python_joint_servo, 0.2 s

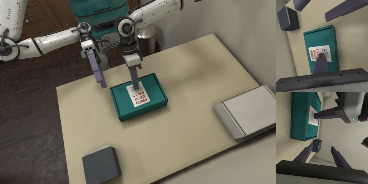R joints 61 33 -114 130 -27 -103 15, 460 -107 955, 97 1 -24, 24 0 97, 80. L joints 81 21 -97 105 54 -78 -1, 500 29 899, 42 -5 -90, -91 -1 -42, 0. Torso joints 401. Camera 806 -36 1471, -43 10 -90, 33 94 -5
right.servo_j([1.070, 0.570, -1.986, 2.277, -0.477, -1.805, 0.259])
right.gripper.move(0.080)
left.servo_j([1.412, 0.371, -1.690, 1.824, 0.940, -1.362, -0.023])
left.gripper.move(0.000)
torso.move(0.401)

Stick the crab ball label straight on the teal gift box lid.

right.servo_j([1.070, 0.569, -1.985, 2.276, -0.476, -1.805, 0.258])
left.servo_j([1.465, 0.444, -1.644, 1.869, 1.009, -1.388, -0.080])
left.gripper.move(0.040)
